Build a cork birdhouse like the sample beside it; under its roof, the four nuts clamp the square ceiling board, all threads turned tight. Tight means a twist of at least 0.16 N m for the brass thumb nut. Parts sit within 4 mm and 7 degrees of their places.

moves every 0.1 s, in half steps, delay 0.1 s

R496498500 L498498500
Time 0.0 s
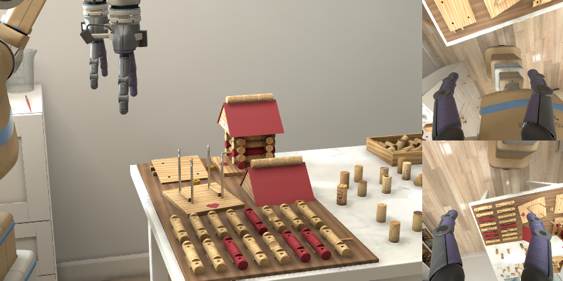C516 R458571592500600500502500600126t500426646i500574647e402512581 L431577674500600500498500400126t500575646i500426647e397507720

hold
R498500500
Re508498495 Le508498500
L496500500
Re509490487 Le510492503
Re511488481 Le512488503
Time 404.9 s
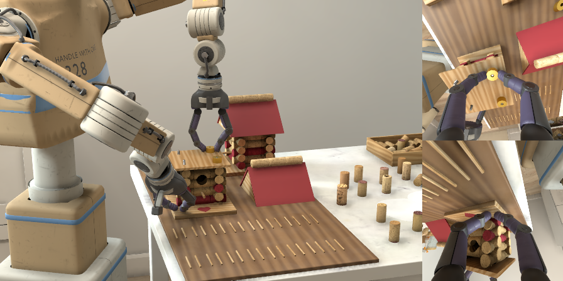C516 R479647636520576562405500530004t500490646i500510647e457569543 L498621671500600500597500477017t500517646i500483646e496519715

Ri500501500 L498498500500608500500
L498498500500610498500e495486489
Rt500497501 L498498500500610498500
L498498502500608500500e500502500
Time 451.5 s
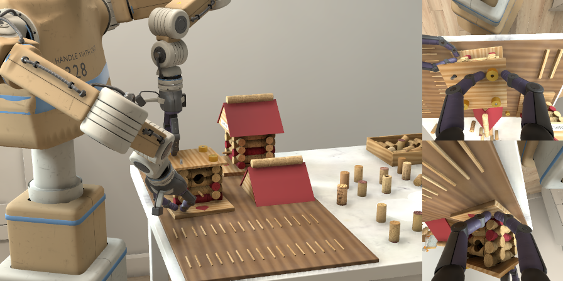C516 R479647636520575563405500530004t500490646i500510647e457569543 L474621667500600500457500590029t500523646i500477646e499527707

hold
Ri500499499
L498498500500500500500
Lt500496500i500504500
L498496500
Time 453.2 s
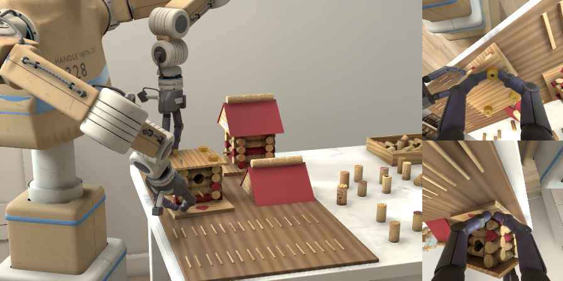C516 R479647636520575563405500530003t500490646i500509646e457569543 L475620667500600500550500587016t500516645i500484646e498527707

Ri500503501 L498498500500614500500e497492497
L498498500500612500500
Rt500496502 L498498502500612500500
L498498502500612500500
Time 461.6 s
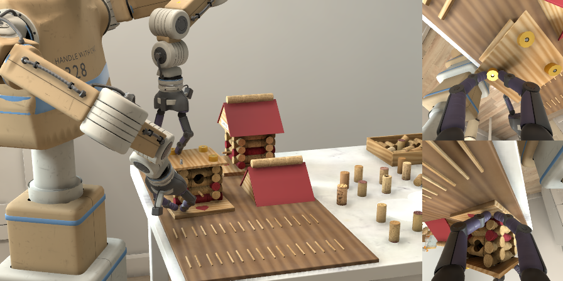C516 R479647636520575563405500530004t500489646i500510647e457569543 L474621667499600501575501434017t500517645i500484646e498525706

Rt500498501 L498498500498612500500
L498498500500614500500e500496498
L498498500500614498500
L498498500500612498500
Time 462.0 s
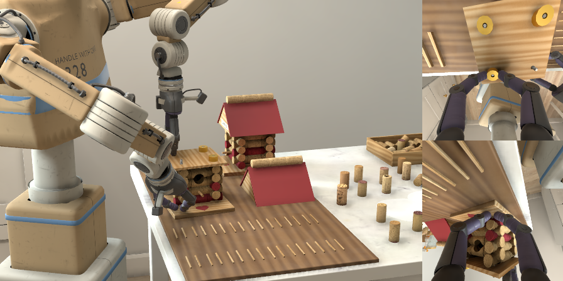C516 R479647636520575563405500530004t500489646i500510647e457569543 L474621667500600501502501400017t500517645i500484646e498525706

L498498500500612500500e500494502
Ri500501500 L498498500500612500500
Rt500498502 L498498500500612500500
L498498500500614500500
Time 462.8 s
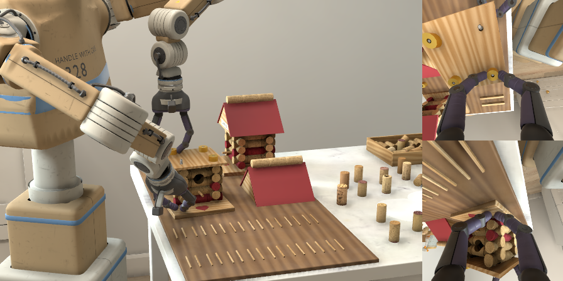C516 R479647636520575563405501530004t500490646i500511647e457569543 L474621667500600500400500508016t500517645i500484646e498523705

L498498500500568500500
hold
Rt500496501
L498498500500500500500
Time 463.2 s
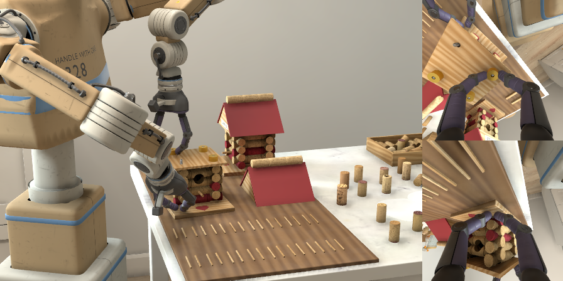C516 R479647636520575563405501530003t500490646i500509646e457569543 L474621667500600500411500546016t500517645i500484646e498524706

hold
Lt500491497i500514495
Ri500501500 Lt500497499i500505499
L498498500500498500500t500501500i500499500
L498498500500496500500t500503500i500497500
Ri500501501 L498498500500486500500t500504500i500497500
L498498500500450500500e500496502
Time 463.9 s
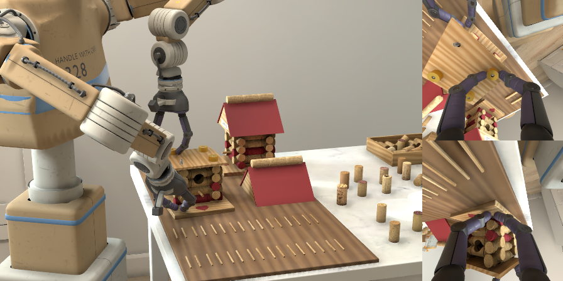C516 R479647636520575563405501530003t500490646i500510646e457569543 L474621667500600500410500544021t500519646i500481646e498524706

Ri500501501 L498498500500410500500t500501500
L498498500500390500500t500501500i500498500
Ri500502501 L498498500500388500500i500498500
L498498500500390500500i500498500e501500504
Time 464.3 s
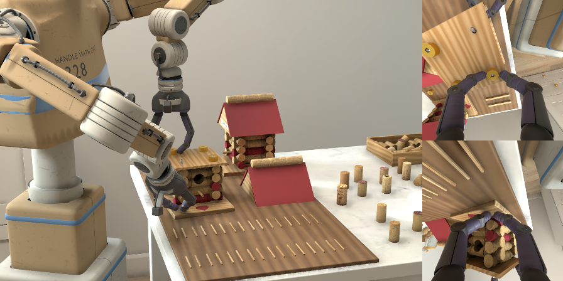C516 R479647636520575563405500530003t500489646i500509646e457569543 L474621667500600500402500481026t500522646i500479646e498524706

L498498500500388500500t500501500
Rt500497502 L498498500500386500500
L498498500500388500500
L498498500500388500500
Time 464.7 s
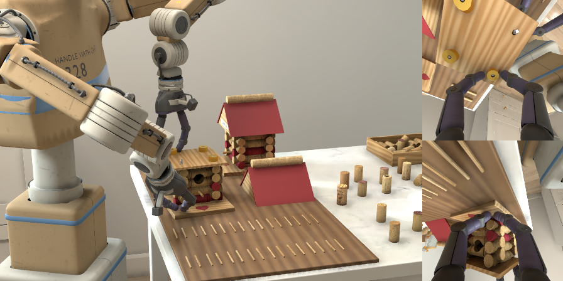C516 R479647636520575563405500530003t500490646i500509646e457569543 L474621667499600500448500415028t500523646i500478647e498525707

Ri500503501 L498498500502386500500e500498498
L498498500502388500500
Rt500496502 L498496498500390498500
L498498500500388498500
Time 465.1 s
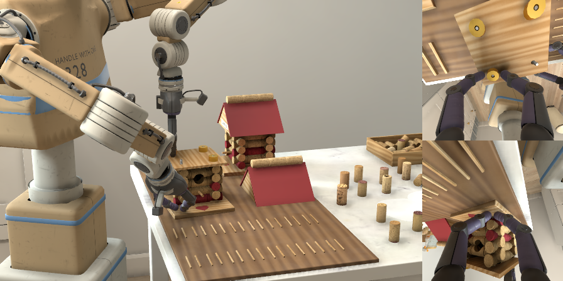C516 R479647636520575563405501530003t500490646i500510647e457569543 L474621667500600500528500404028t500523646i500478647e498525706

L498498500500388500500
L498498500500388500500e500500502
L498498500500388500500
L498498500500390500500
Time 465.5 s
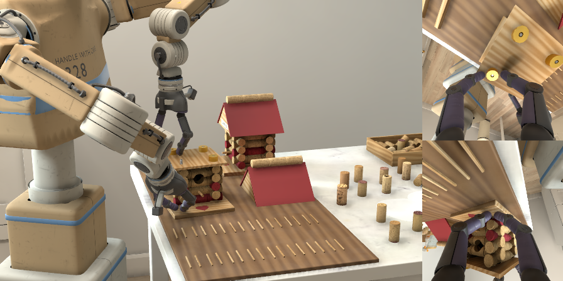C516 R479647636520575563405501530003t500490646i500510647e457569543 L475621667500600500590500456028t500523646i500478647e498526707

L498498500500388500500
L498498500500388500500e500500500
L498498500500388500500
L498498500500388500500
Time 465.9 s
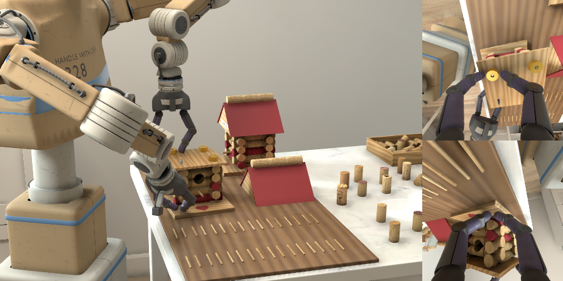C516 R479647636520575563405501530004t500490646i500510647e457569543 L474621667500600500593500536028t500523646i500478647e498526707

L498498500500388500500
L498498500500388500500
L498498500500388500500e500500502
L498498500500388500500
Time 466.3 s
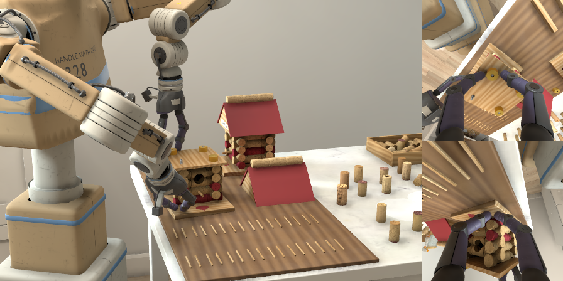C516 R479647636520575563405501530004t500490646i500510647e457569543 L474621667500600500536500593028t500523646i500478647e499527707

Rt500495501 L498498500500390500500
L498498500500388500500
L498498500500396500500e500500502
Ri500502501 L498498500500434500500
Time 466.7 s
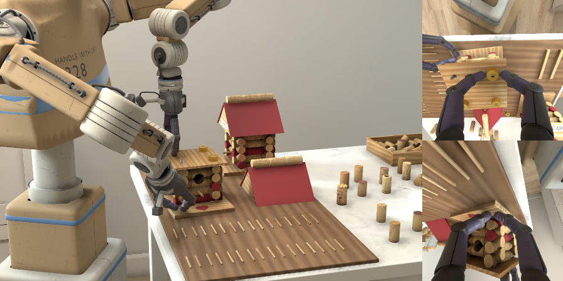C516 R479647636520575563405500530004t500489646i500510646e457569543 L474621667500600500456500590028t500523646i500478647e499528707

Rt500496502
L498498500500496500500
hold
Rt500497502
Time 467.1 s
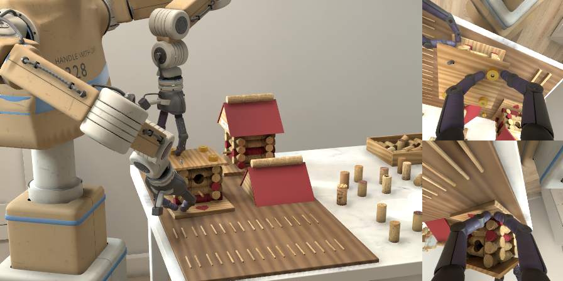C516 R479647636520575563405500530004t500489646i500510646e457569543 L474621667500600500439500579028t500523646i500478647e499527707

Ri500503501 Lt500496500i500505500
hold
L498496500i500505500
L498496500500502500500t500496500i500505500
Li500505500
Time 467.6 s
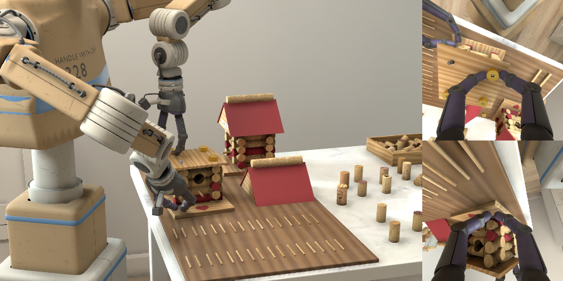C516 R479647636520575563405500530004t500490646i500510646e457569543 L474621667500600500439500580021t500519646i500482647e499527707

Lt500498499i500504498
L498498500500508500500t500494497i500511495
L498498500500548500500t500489495i500518492
Rt500496502i500502501 L496498501500588500500t500488495i500519492
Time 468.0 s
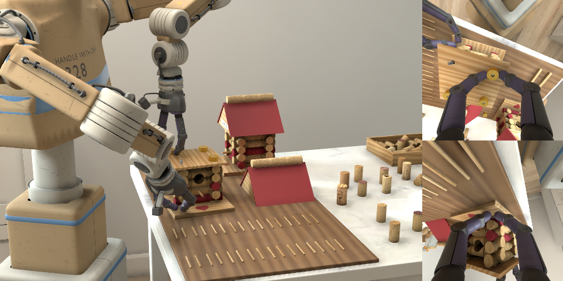C516 R479647636520575563405500530004t500490646i500510646e457569543 L475621667500600500445500584018t500518645i500484646e499527707

L496498501500608498500
L498498500500612500500t500489496e500496500
L498496500500616500500
L498496500500616500500
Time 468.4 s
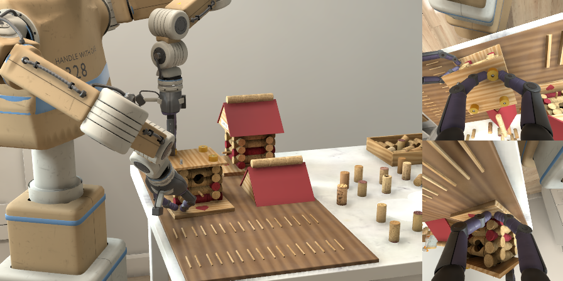C516 R479647636520575563405500530004t500490646i500510647e457569543 L474621667500600500520500598017t500517645i500484646e499527707

L498498500500614500500
L498498500500614500500e498492498
L498496502500612500500
L498496502500614500500
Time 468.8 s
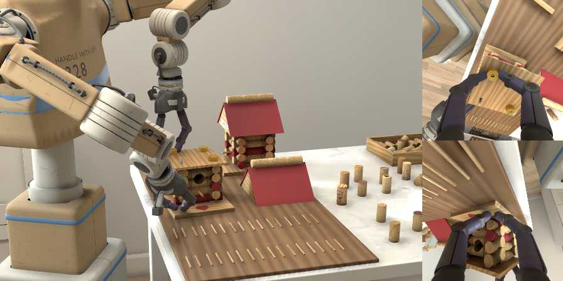C516 R479647636520575563405500530004t500490646i500510647e457569543 L474621667500600500586500551017t500517645i500484646e498526707

L498498500500614500500
L498498500500614500500
L498498500500616498500e500494498
Ri500501501 L498498500500614498500
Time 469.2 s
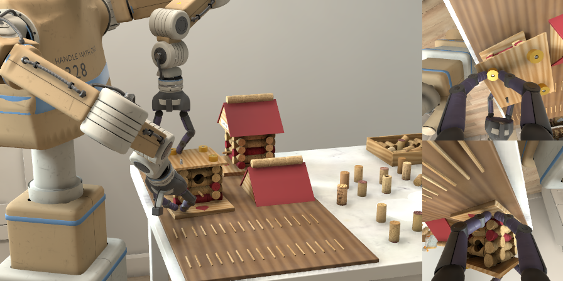C516 R479647636520575563405500530004t500490646i500510647e457569543 L474621667499600500596501470017t500517645i500484646e498526706

L498496500500614500500
L500498500500614500500
L500498500500612500500e500496502
L498496500500614500500
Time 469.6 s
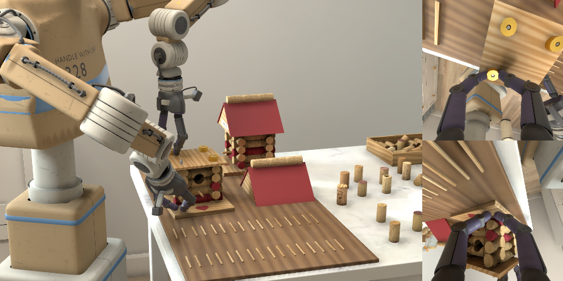C516 R479647636520575563405500530004t500490646i500510647e457569543 L474621667500600500542500409017t500517645i500484646e498525706

L498498500500614500500
L498498500500614500500e500496502
L498498500500616500500
Ri500502501 L498498500500612500500
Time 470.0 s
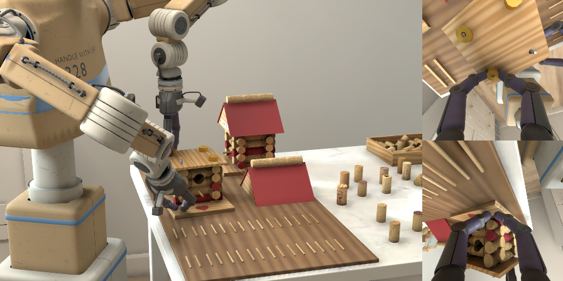C516 R479647636520575563405500530004t500490646i500510647e457569543 L474621667500600501461501408017t500517645i500484646e498525706

L498498500500614500500e500496502
L498498500500614500500
L498498500500614500500
L498498500500614502500e498496500
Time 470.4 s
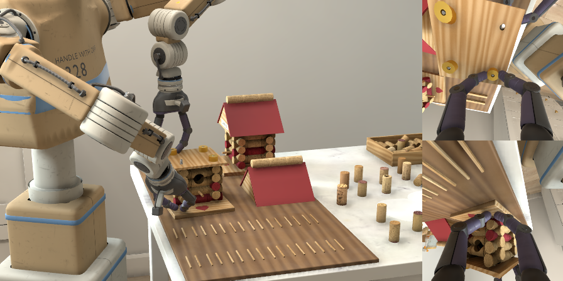C516 R479647636520575563405500530004t500490646i500510647e457569543 L474621667500600501406501467017t500517645i500484646e498524705

L498498500500614502500
L498498500500606500500
L498498500498568500500
L498498500500524500500
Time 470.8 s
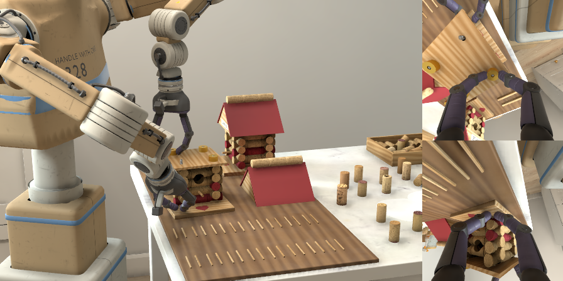C516 R479647636520575563405500530004t500490646i500510647e457569543 L474621667500600500410500543017t500517645i500484646e498524706

L498498500500504500500
hold
hold
Lt500492497i500514495
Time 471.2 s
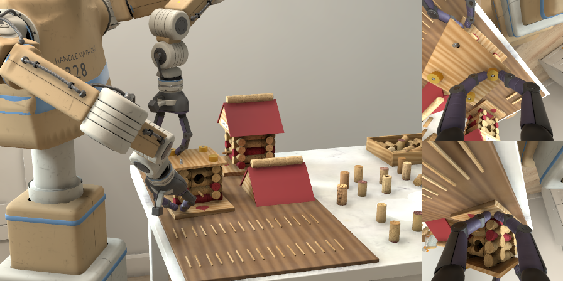C516 R479647636520575563405500530004t500490646i500510647e457569543 L474621667500600500412500547017t500517645i500484646e498524706

L498498500500498500500t500497499i500505498
L498498500500496500500t500501500i500499500
L498498500500486500500t500503500i500497500
L498498500500448500500t500503500i500497500
L498498500500410500500e500500502
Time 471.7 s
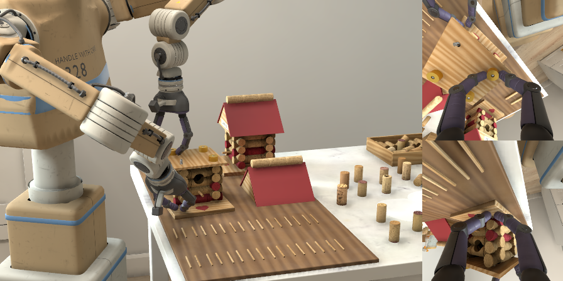C516 R479647636520575563405500530004t500490646i500510647e457569543 L474621667500600500408500538021t500520645i500482646e498524706

Ri500502500 L498498500500394500500
L498498500500390500500i500499500
L498498500500386500500i500498500
L498498500500386500500e497500497
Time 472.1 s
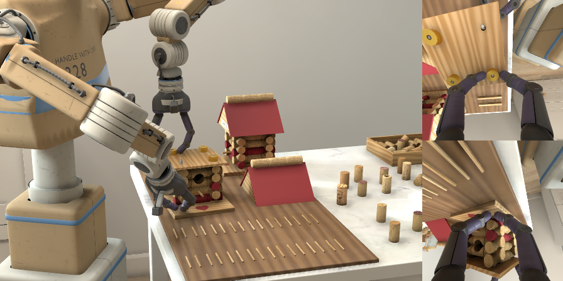C516 R479647636520575563405500530004t500490646i500511647e457569543 L474621667500600500407500462024t500521645i500480646e498525706

L498498500502386500500t500501500i500498500
L498498500502388500500
Rt500496501 L498498500500388500500
L498498500500388498500t500501501
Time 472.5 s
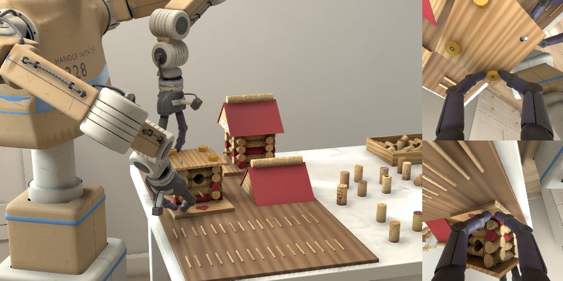C516 R479647636520575563405501530005t500490646i500511646e457569543 L474621667499600500467500406027t500522645i500478646e498525706

Ri500500501 L498498500500388498500
L498498500500384500500i500499500e501500504
L498498500500388500500
L498498500500386500500
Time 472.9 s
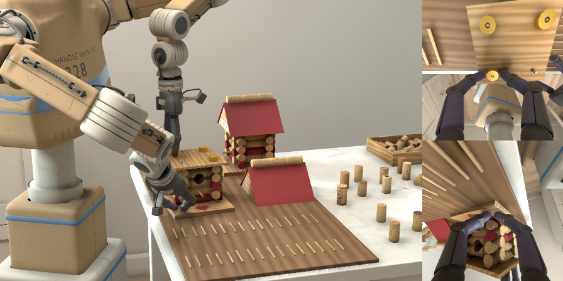C516 R479647636520575563405500530005t500489646i500510647e457569543 L475621667500600500547500412028t500523646i500478646e498525707

L498498500500388500500
L498498500500388500500e500500500
Rt500498502 L498498500500386500500
L498498500500388500500
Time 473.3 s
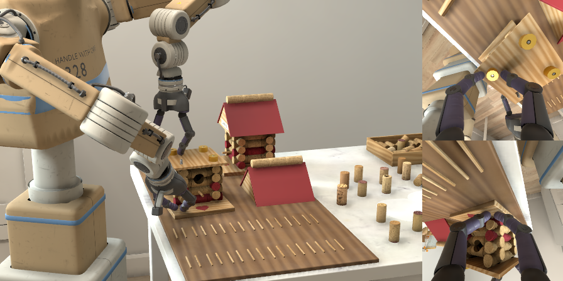C516 R479647636520575563405500530005t500489646i500510647e457569543 L474621667500600500597500475029t500523646i500477646e498526707

L498498500500386500500
L498498500500386500500
L498498500500386500500e500502500
L498498500500388500500
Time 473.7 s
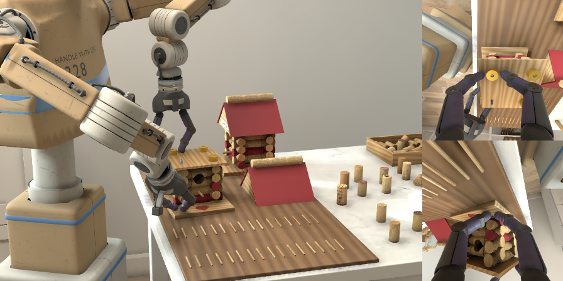C516 R479647636520575563405500530004t500489646i500511647e457569543 L474621667500600500584500555029t500523646i500477646e499527707

L498498500500386500500
L498498500500386500500e500504500
L498498500500388500500
Ri500499500 L498498500500388500500
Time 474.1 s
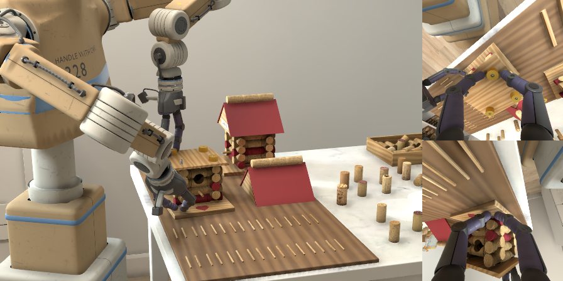C516 R479647636520575563405500530004t500489646i500511647e457569543 L475621667500600500516500599029t500523646i500478646e499528707

L498498500500386500500e500498502
Rt500498501 L498498500500396500500
L498498500500432500500
L498498500500474500500
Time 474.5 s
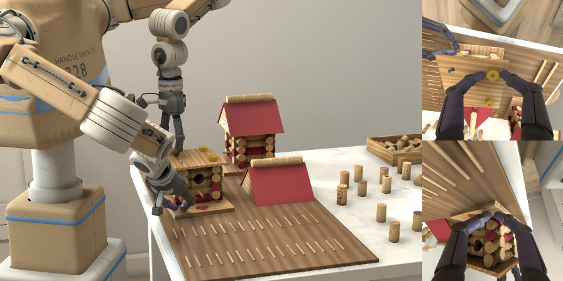C516 R479647636520575563405500530004t500489646i500510647e457569543 L474621667500600500442500582029t500523646i500478646e499528707

hold
hold
Lt500495500i500504500
hold
Ri500499499 Lt500495500
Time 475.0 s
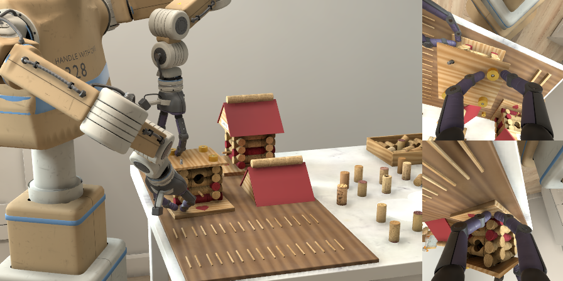C516 R479647636520575563405500530004t500489646i500510647e457569543 L474621667500600501439500579025t500521646i500479646e499528707

Lt500495500i500504500
Lt500499500i500504501
Rt500497501 L498498500498502500500i500504500
Lt500492497i500508497
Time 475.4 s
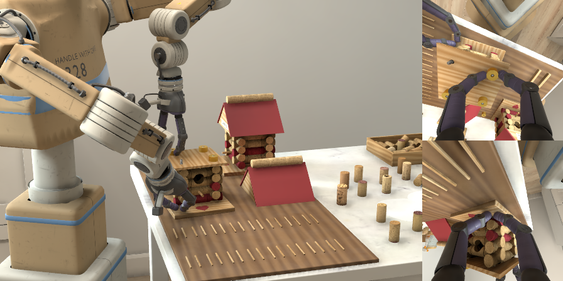C516 R479647636520575563405501530002t500490646i500509646e457569543 L474621667500600500439500579019t500519647i500483647e499528707

Ri500501501 L498500500500508500500t500480491i500524488
L498500500500538498500t500470484i500538476
L498498500500566498500t500469482i500541473
L498498500500552500500t500469483
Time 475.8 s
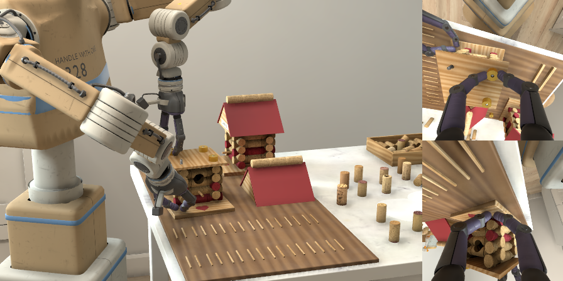C516 R479647636520575563405501530003t500490646i500509646e457569543 L474621667500600500461500592015t500515645i500484646e499528707

Lt500470483
hold
hold
Ri500502501 L498496500500540500500
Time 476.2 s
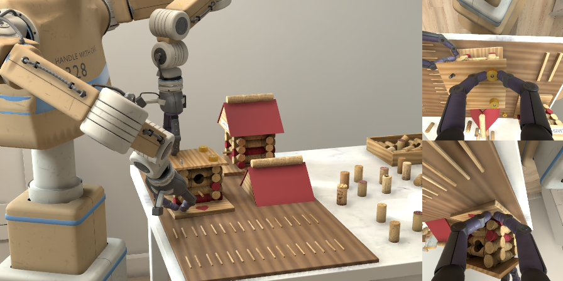C516 R479647636520575563405501530003t500490646i500509646e457569543 L474621667500600500470500595014t500515645i500484646e499528707

L498496500500574500500
Rt500497502 L498496500500556500500
hold
Ri500503501
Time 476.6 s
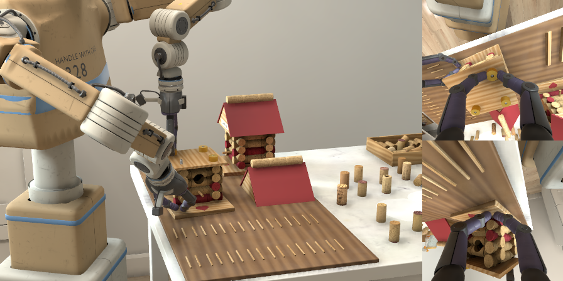C516 R479647636520575563405500530002t500490646i500509646e457569543 L474621667500600500505500600014t500515645i500484646e499528708

hold
hold
Rt500496502
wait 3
L498494500500542498500e498490498
Rt500495501 L498494500500574498500
L498496500500558500500
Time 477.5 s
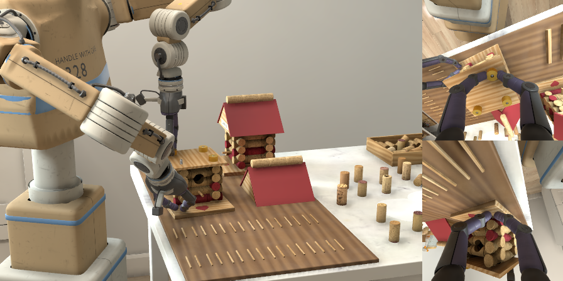C516 R479647636520575563405501530003t500490646i500510647e457569543 L474621667500600500525500597014t500515645i500484646e499527707

hold
hold
Ri500503501
L496496501500506500500
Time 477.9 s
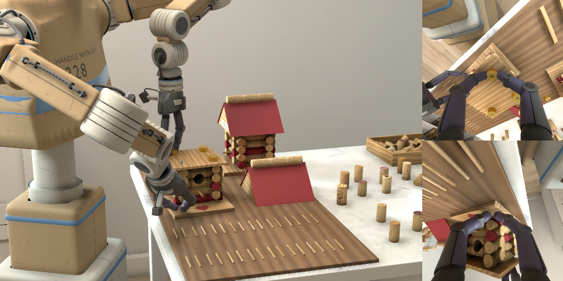C516 R479647636520575563405500530004t500489645i500510646e457569543 L474621667500600500540500591014t500515645i500484646e499527707

Rt500497502 L496496501500540500500
L498494500500570500500
L498494500500554500500
L498496500500522500500
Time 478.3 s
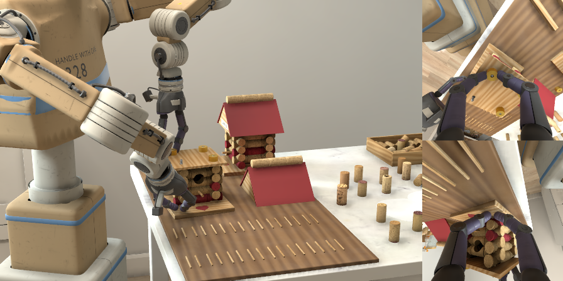C516 R479647636520575563405500530004t500490646i500510646e457569543 L474621667500600500567501574014t500515645i500484646e499528708

hold
Rt500496502
L496496501500506498500
Ri500502502 L496494501500540498500e497488497
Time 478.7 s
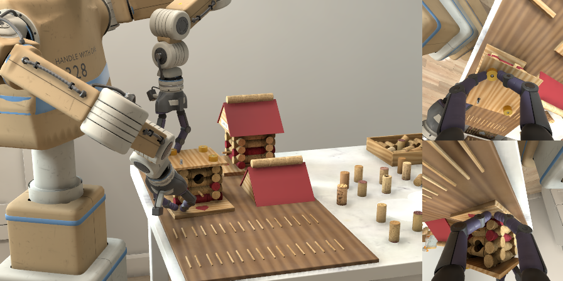C516 R479647636520575563405500530004t500490646i500510646e457569543 L474621667500600500571501571014t500515645i500484646e499528707

L498494500500570500500
L498496500502552500500
L498496500500520500500
L498494500500504500500
